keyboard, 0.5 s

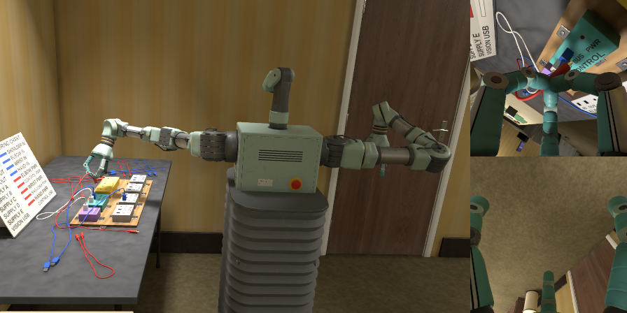R 621 446 1535, 0 100 0, -8 0 100, 142, tips 0 -82 147, 71 41 147, -71 41 147. L -575 579 1548, -22 84 -49, 36 54 76, 1, tips 0 9 130, 8 -2 134, -8 -1 134. Base. Camera 719, 2 27 96, 100 -7 0

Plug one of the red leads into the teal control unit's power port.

L> a2 f23 w2 x1
